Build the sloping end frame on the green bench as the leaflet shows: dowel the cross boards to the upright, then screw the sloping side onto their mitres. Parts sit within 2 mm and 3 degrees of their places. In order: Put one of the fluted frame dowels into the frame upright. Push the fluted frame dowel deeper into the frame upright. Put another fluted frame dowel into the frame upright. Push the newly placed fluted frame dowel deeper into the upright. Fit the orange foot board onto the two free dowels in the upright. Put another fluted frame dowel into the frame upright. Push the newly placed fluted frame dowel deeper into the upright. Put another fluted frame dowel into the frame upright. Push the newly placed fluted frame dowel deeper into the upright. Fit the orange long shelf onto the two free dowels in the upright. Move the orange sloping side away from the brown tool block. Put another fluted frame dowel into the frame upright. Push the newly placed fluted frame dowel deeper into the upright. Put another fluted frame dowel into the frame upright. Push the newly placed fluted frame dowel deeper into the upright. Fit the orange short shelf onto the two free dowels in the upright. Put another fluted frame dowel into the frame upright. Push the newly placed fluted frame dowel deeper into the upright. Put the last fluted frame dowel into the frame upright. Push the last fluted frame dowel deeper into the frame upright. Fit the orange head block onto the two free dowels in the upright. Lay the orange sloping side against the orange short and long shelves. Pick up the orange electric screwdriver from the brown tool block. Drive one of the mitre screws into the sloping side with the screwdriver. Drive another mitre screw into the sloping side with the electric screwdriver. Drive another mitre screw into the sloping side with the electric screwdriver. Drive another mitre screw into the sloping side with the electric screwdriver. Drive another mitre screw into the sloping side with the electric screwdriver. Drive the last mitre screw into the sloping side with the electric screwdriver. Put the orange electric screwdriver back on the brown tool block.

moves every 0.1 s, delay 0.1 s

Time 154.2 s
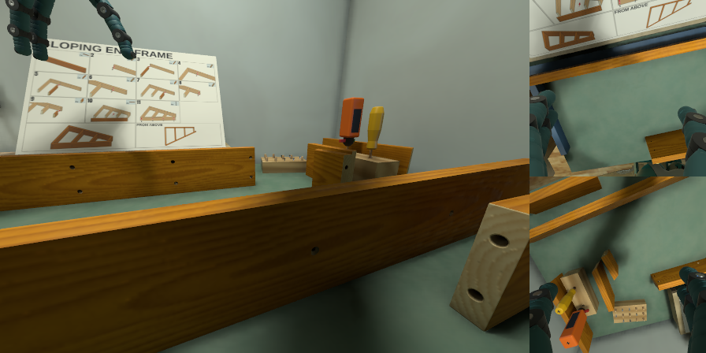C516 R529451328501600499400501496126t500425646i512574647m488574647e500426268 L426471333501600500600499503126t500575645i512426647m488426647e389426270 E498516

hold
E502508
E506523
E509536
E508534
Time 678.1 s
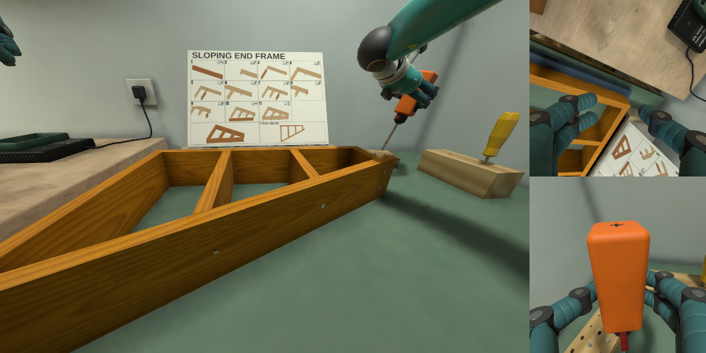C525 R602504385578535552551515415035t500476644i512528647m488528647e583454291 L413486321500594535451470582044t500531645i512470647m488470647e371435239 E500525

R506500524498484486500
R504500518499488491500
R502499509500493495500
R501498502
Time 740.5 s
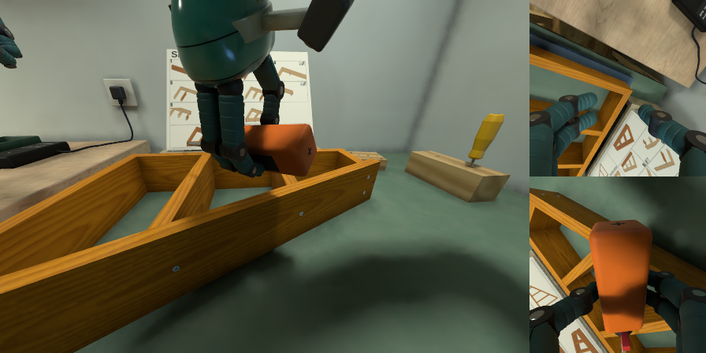C525 R500514306519588544457548423035t500477644i512529647m488529647e561449293 L413487321500594535451470582044t500531645i512470647m488470647e371435239 E500525

R528480538500488484500
R528480538500488484500
R527480538500488484500
R526481538500488484500
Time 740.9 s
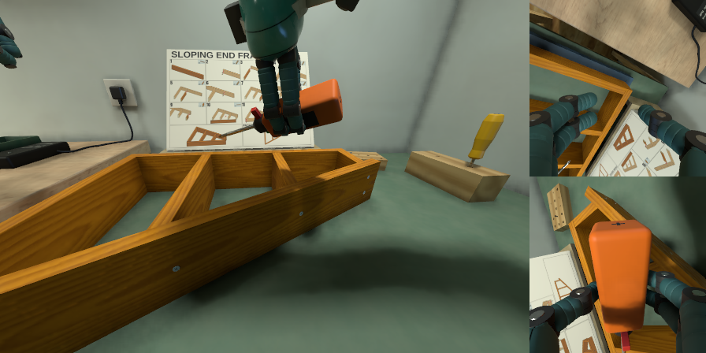C525 R513506323531582548484554418035t500477644i512529647m488529647e567443291 L413487321500594535451470582044t500531645i512470647m488470647e371435239 E500525

R527481538500488484500t500534481i500471490m500470490
R527480538500488484500e508486494
R528480538501488484500
R527481538501488484500
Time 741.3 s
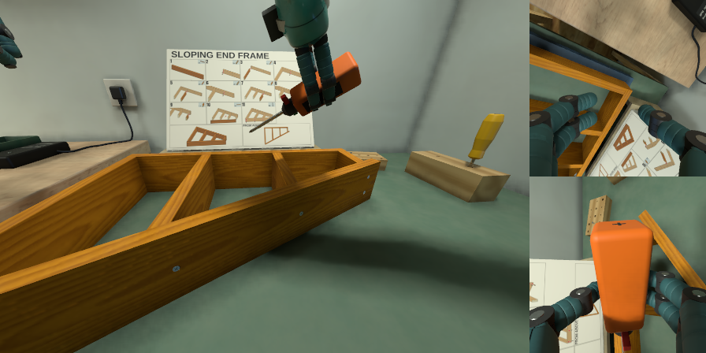C525 R525498340541574554512555417035t500477643i512529647m488530648e571438289 L413487321500594535451470582044t500531645i512470647m488470647e371435239 E500525

R528484537500488483500
R529487538500489482500
R530492538500489482500
R531497538500490482500
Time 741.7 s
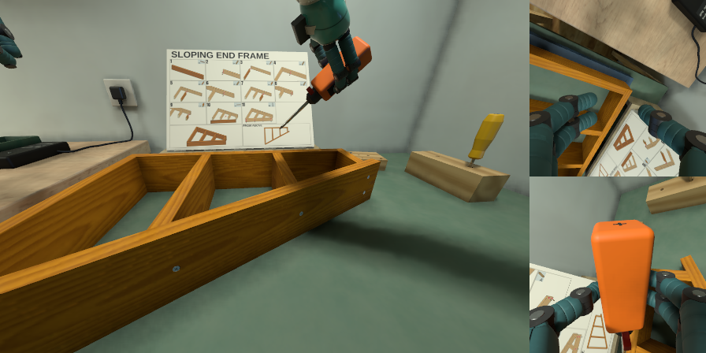C525 R537492357548562562539548421035t500478643i512529647m488530648e574436288 L413487321500594535451470582044t500531645i512470647m488470647e371435239 E500525

R532500538500490481500
R532502539500490480500
R532502539500491480500
R532502538500491481500
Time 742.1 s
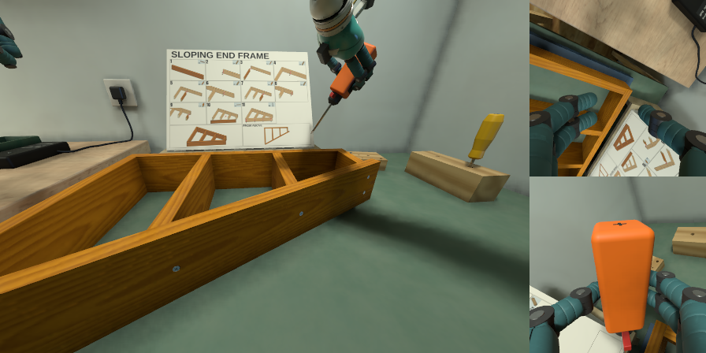C525 R552491374555548569561533428035t500478643i512529647m488530648e575439289 L413487321500594535451470582044t500531645i512470647m488470647e371435239 E500525

R532503538501491481500e499510503
R531507537501491482500
R529513536500491483500
R528521534500492485500
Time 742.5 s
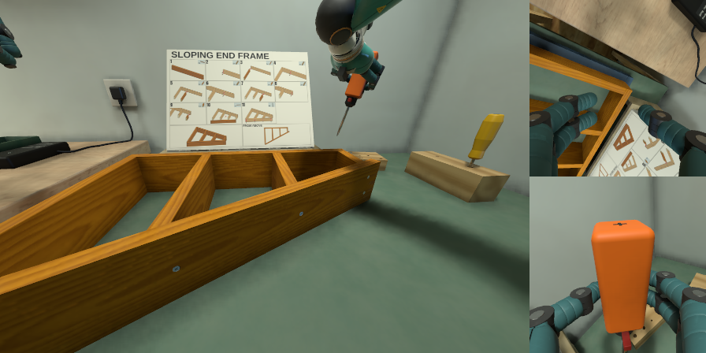C525 R566493390557532576577514437035t500478643i512529647m488530648e574444291 L413487321500594535451470582044t500531645i512470647m488470647e371435239 E500525

R527526531500494487500
R521524524500495490500
R514518517500496494500
R506509509500498497500
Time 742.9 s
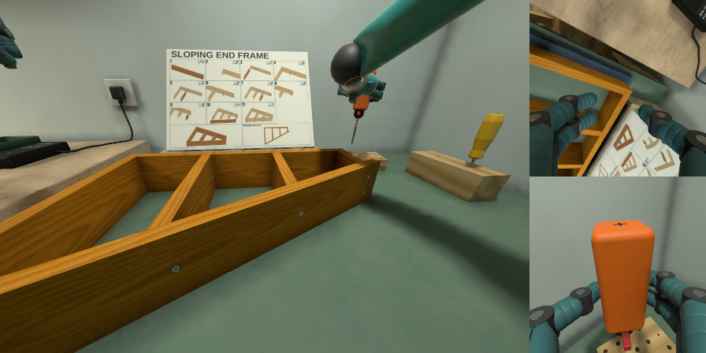C525 R576503402555523580583499444035t500478643i512529647m488530648e572456293 L413487321500594535451470582044t500531645i512470647m488470647e371435239 E500525

hold
hold
hold
hold
hold
